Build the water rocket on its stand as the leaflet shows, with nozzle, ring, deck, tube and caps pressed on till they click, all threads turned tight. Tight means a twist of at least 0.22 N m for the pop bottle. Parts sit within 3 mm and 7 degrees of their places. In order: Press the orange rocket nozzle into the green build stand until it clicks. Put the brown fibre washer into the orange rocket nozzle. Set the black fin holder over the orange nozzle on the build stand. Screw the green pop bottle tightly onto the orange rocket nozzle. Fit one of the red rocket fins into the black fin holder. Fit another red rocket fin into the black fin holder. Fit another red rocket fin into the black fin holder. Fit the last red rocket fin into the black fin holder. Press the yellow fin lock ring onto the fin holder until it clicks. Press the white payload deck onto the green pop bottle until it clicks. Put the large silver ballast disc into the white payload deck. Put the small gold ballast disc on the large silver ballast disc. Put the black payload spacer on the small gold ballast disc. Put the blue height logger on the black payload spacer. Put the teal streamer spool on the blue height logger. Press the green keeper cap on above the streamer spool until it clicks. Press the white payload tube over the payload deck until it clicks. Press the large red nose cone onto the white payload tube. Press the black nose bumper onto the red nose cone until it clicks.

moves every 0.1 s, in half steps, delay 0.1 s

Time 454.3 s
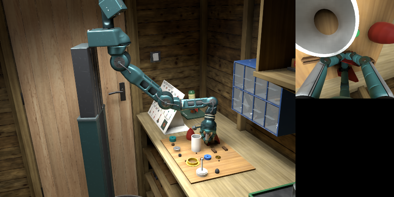C519 R579694618498596528527474593004t500492654i508504653m488507653e520628621

R508460499500504496500t500516490i481489486m522488487
R528446496503518488500i482490487
R551438492506532480500
R572428484508546475500
R580422478509554469500
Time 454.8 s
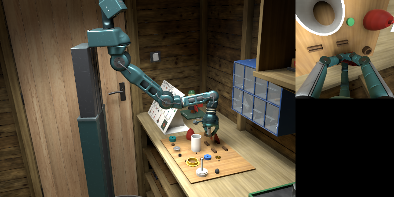C519 R586683617510595529536469588000t500494652i506504652m491505652e521627620

R578416472511558469500
R573414468513558469500
R563416465514552473500
R551424466512546477500
R536442471509536483500
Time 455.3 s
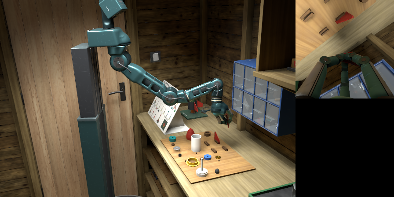C519 R607660609550584523563447557000t500494652i506504652m491505652e527620614

R522462482507522489500
R511480491504510494500
hold
hold
hold
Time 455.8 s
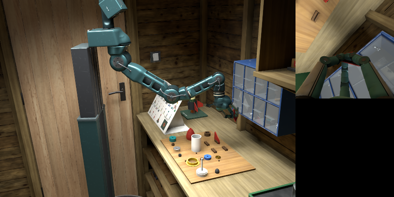C519 R613650605561577517567438541000t500494652i506504652m491505652e529617612

B500500495
B500500481
R500500498 B500500462
R498500494500502500500 B500500449
B500500447
B500500456
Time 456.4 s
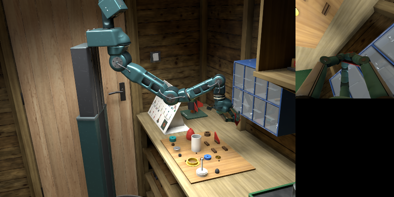C519 R611650587562577510571438534000t500494652i506504652m491505652e527617603

B500500473
R502500506 B498500491
R503500508 B491500501
B480500502
B467500502
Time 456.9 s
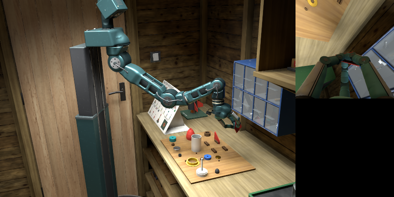C519 R606651572563578504574438527000t500494652i506504652m491505652e523617596

B456500502
B448500502
B442500501
B438500501
B437500501
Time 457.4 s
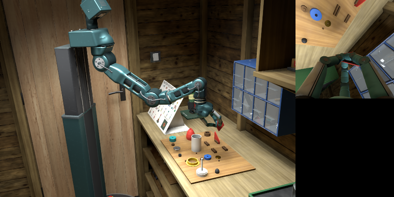C519 R581650579563577504574438527000t500494652i506504652m491505652e499617603

B438500501
B441500501
B448500500
B456500500
B466500500
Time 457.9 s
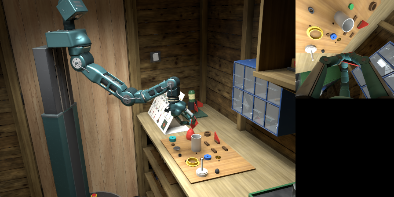C519 R549650588563577504574438527000t500494652i506504652m491505652e467617611

B477500500
B489500500
B501500505
B514500515
B526500529
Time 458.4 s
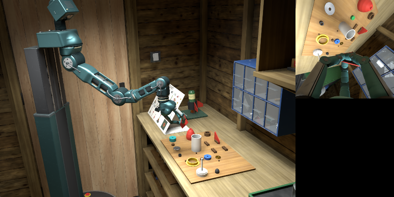C519 R539650592563577505573438528000t500494652i506504652m491505652e457617614

R508504503500498502500 B537501543
B546502556
R506504504 B553503564
B558503568
B560503571
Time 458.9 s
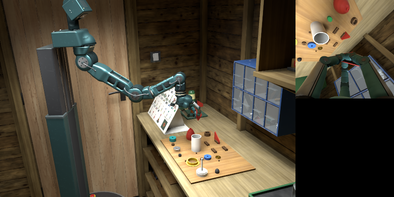C519 R567650619561578517567438541000t500494652i506504652m491505652e482617627

B559504571
B556503568
B550503559
B542502551
B532501539
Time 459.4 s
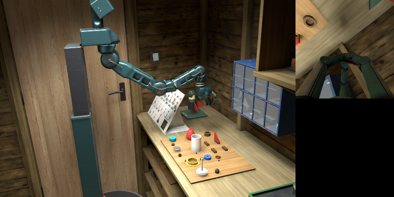C519 R598651667554578531555439557000t500494652i506504652m491505652e514617652

R494494496 B521501524
B509501511
R494496494
hold
hold
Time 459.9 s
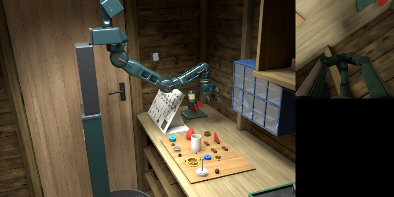C519 R605651683552578536550439562000t500494652i506504652m491505652e522617661

hold
R504502502
hold
hold
hold
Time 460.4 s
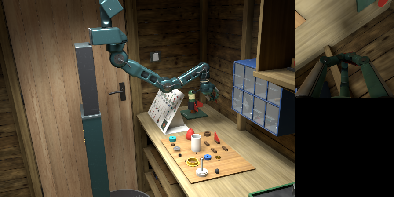C519 R605651683552578536550439561000t500494652i506504652m491505652e522617661

R493508517506510500500 B500500500
R485522541512522501500
R472532568520538504500
R461536589529552508500
R446534602534562521500t500516490i482489486m520488486
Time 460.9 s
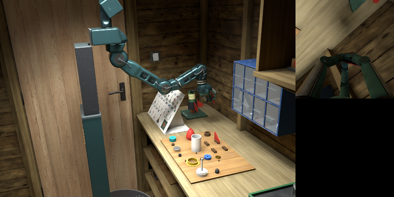C519 R601654691557575534559434547000t500494652i506504652m491505652e518621665

R438530603538568531500t500518489i479488484m523487484
R428524599535568541500t500520488i477487482m525486482
R418520594528566550500t500521487i476486481m526485481
R413512587518556554500
R409508581508544553500
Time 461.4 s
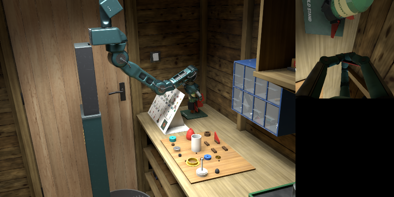C519 R583662718550584523587454481000t500494652i506503652m491505652e512624675

R418502574497530542500
R434498567488514529500
R461496557481494511500t500518489i479488484m523487484
R487496543478482496500t500514492i483490488m519489488
R498506528483482493500
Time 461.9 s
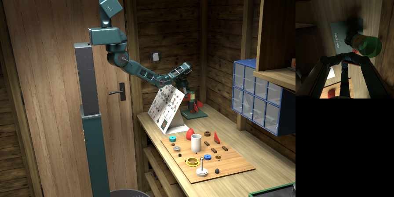C519 R563663738525597508591480463000t500494652i506503652m491505652e511615689

R501516516490486495500
R502512506496492498500t500515491
hold
hold
hold
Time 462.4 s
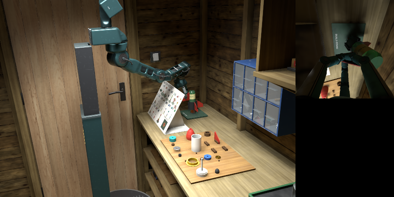C519 R563665742528596502593473475000t500494652i506503652m491505652e512609695

hold
R494510504496500496500
R490520505495500492500
R492516505
hold
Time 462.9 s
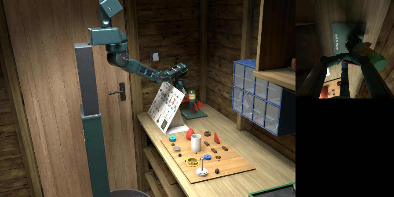C519 R561668742531595500592470476000t500494652i506503652m491505652e510611695

hold
hold
R500502498
R500504498
R500510500
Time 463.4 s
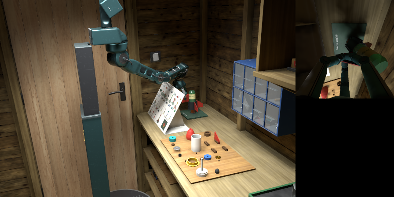C519 R561669742531595500592470476000t500494652i506503652m491505652e509612695

R500514500
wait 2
R500500500
hold
R500502500
R502508498
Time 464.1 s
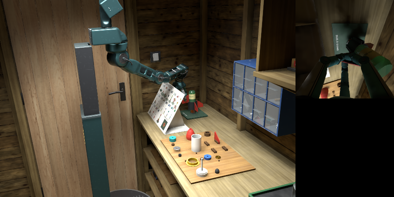C519 R561671742531595500592470475000t500494652i506503652m491505652e509612695

R502516498
R500524498
R500532500
R502542498
R504546498
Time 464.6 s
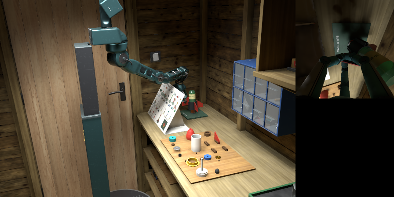C519 R562676742531595500592470475000t500494652i506503652m491505652e509612695

R502538498
R500526500t500516490i482489486m520488486
R500514500t500515491i483490487m519489487
R500504500
Ri483490488
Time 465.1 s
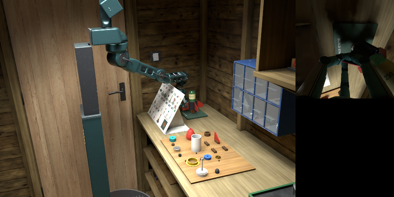C519 R562685742531595500592469476000t500494652i506503651m491505652e511608697

hold
Rt500511493i487492491m515492491
Rt500504498i495497497m505497497
R500502500t500499500i501500500m499500500
Rt500499500i501501500
Rt500498500i501501500m499501500
Rt500498500i502501500m499501500
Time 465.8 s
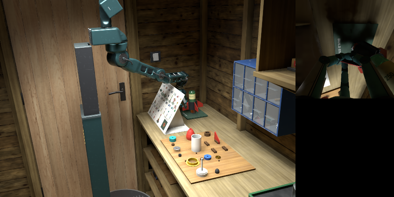C519 R562685742532595500592469475004t500492653i508505652m488507653e511608697

Rt500493500i505503500m496502500
Rt500492500i506504500m495503500
Rt500495500m497502500
R500494500t500497500m498501500
R502476500t500495500i505503501m496502500
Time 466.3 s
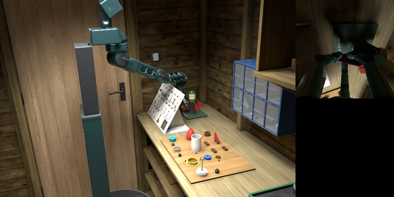C519 R562685742531595500592470476017t500484653i514508652m484509653e511608697

R500456500m498501500
R500440498
R500432500
R504432504502500498500
R505434512504496498500
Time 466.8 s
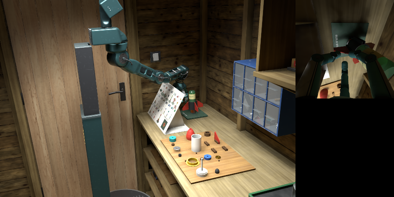C519 R562670742532595501592469475025t500479653i518510653m482510653e510612695

R506430529504486498500
R502430544506474498500
R495442558510460501500
R495458558512454499500
R505474537515466491500
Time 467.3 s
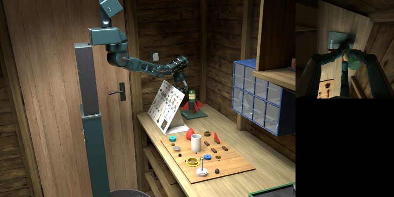C519 R563653753531594515595470496025t500479653i518511653m482510653e512602700

R521484514515480483500
R539480495514486473500
R553466486511484465500
R563442485504474456500
R569424489498466452500
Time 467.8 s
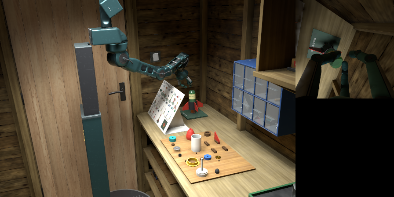C519 R573645755547582533584447511025t500479653i518511653m482510653e512606698

R559426491491466457500
R545444492489470465500
R531476490488476475500
R517510489487482485500
R505546488488488495500
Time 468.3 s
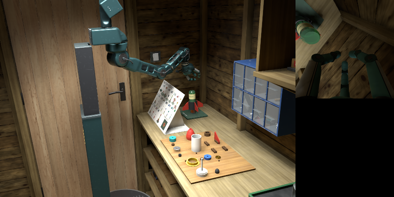C519 R586631753560567543556426537025t500479653i518511653m482510653e514604697

R497564488490492499500
R493560489492496501500
R493542493496500504500
R494520498
hold
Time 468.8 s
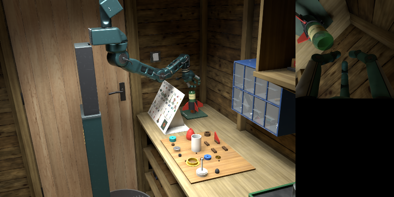C519 R585644750558571541555430545025t500479653i518511653m482510653e512609695

hold
hold
B500500495
B500500484
R500500498 B500500469
R502500496 B500500455
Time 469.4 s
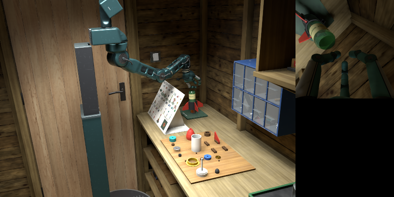C519 R587645748559571539556430544025t500479653i518511653m482510653e513609694

R502500494 B500500444
B500500436
R500500496 B500500431
R500500498 B500500429
B500500429
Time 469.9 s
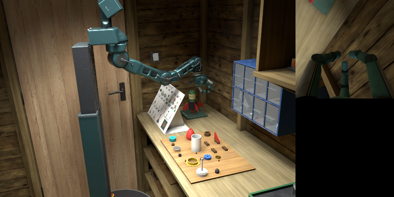C519 R606645711566571526564430531025t500479653i518511653m482510653e522609675

B500500433
B500500439
B500500448
B500500459
R500500504 B500500473
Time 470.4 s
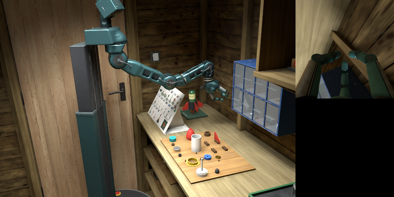C519 R617645667570571509569430514025t500479653i518511653m482510653e527609653

B500500487
R500500506
hold
hold
hold
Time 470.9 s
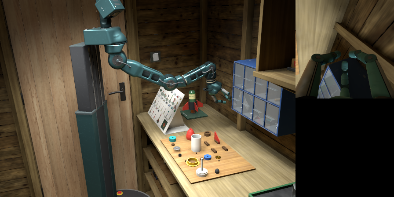C519 R618645658570571505570430511025t500479653i518511653m482510653e527609648

hold
R500502500
R500512500e500512500
R500528500e500530500
R500544500e500542500
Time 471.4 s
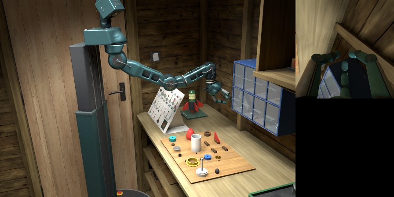C519 R618646658570571505570429511025t500479653i518511653m482510653e527610648

R500550500e498546500
R500550500e498544500
R500542500e500540500
R500536500e500538500
R500532500e502538500
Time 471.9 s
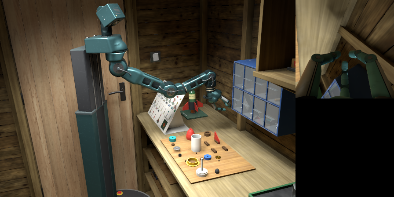C519 R618659658570571505570430511025t500479653i518511653m482510653e527622648

R500522500e502530500
hold
hold
hold
hold
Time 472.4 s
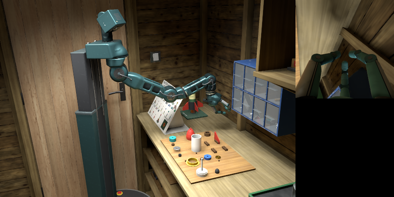C519 R619663658570571505570429511025t500479653i518511653m482510653e527628648

hold
R502504496492486499500
R503508492482468499500
R499514486470450500500
R493520481458436503500
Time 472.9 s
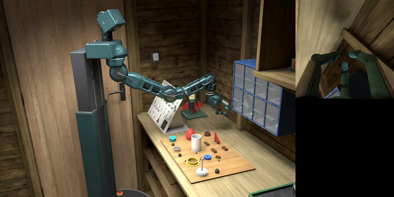C519 R619664658570571509568430524025t500479653i518511653m482510653e527628648

R484526473451426508500
R475532466449422516500
R467532457446424522500
R460530449443428530500
R453526438443432536500
